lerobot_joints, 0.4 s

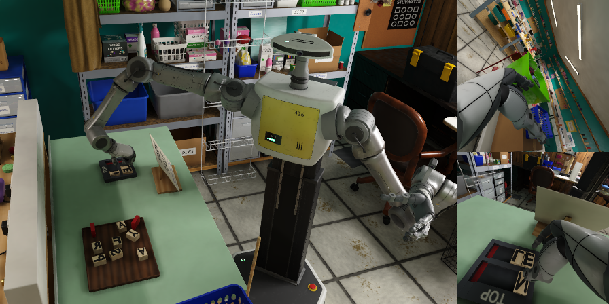R joints 55 97 -120 72 -56 74 21, 206 -709 79, -23 -29 -93, -69 72 -5, 33, tips 13 17 133, 16 85 135, 7 47 78, -11 43 69. L joints -3 36 50 128 -109 60 -88, 484 437 468, 74 -67 12, -67 -70 24, 104, tips 9 10 133, 25 -112 135, 6 -113 135, -11 -113 131. Torso joints 788. Base. Camera 1507 388 1199, -77 -35 -53, -44 90 6
{"right_j1.pos": 55.1, "right_j2.pos": 96.6, "right_j3.pos": -119.7, "right_j4.pos": 72.2, "right_j5.pos": -55.8, "right_j6.pos": 74.1, "right_j7.pos": 21.0, "right_grip.pos": 32, "right_thumb_x.pos": 13.1, "right_thumb_y.pos": 16.7, "right_thumb_z.pos": 133.5, "right_index_x.pos": 15.9, "right_index_y.pos": 84.9, "right_index_z.pos": 135.4, "right_middle_x.pos": 6.5, "right_middle_y.pos": 47.2, "right_middle_z.pos": 77.6, "right_ring_x.pos": -11.1, "right_ring_y.pos": 43.3, "right_ring_z.pos": 69.4, "left_j1.pos": -3.2, "left_j2.pos": 36.4, "left_j3.pos": 49.7, "left_j4.pos": 127.6, "left_j5.pos": -109.0, "left_j6.pos": 60.3, "left_j7.pos": -87.6, "left_grip.pos": 100, "left_thumb_x.pos": 8.8, "left_thumb_y.pos": 9.9, "left_thumb_z.pos": 133.1, "left_index_x.pos": 24.9, "left_index_y.pos": -112.5, "left_index_z.pos": 134.8, "left_middle_x.pos": 6.5, "left_middle_y.pos": -112.5, "left_middle_z.pos": 135.3, "left_ring_x.pos": -11.4, "left_ring_y.pos": -113.3, "left_ring_z.pos": 131.3, "t1.pos": 788.0, "forward.pos": 0.0, "left.pos": 0.0, "turn_left.pos": 0.0}

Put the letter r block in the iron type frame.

{"right_j1.pos": 56.5, "right_j2.pos": 102.3, "right_j3.pos": -113.0, "right_j4.pos": 81.3, "right_j5.pos": -45.3, "right_j6.pos": 60.8, "right_j7.pos": 30.3, "right_grip.pos": 31, "right_thumb_x.pos": 12.8, "right_thumb_y.pos": 17.4, "right_thumb_z.pos": 133.5, "right_index_x.pos": 16.0, "right_index_y.pos": 85.5, "right_index_z.pos": 135.3, "right_middle_x.pos": 7.1, "right_middle_y.pos": 47.2, "right_middle_z.pos": 79.3, "right_ring_x.pos": -10.8, "right_ring_y.pos": 43.4, "right_ring_z.pos": 71.5, "left_j1.pos": -3.2, "left_j2.pos": 36.4, "left_j3.pos": 49.7, "left_j4.pos": 127.5, "left_j5.pos": -109.0, "left_j6.pos": 60.3, "left_j7.pos": -87.6, "left_grip.pos": 100, "left_thumb_x.pos": 8.8, "left_thumb_y.pos": 9.9, "left_thumb_z.pos": 133.1, "left_index_x.pos": 24.9, "left_index_y.pos": -112.5, "left_index_z.pos": 134.8, "left_middle_x.pos": 6.5, "left_middle_y.pos": -112.5, "left_middle_z.pos": 135.3, "left_ring_x.pos": -11.4, "left_ring_y.pos": -113.3, "left_ring_z.pos": 131.3, "t1.pos": 787.9, "forward.pos": -0.1, "left.pos": 0.0, "turn_left.pos": 0.0}
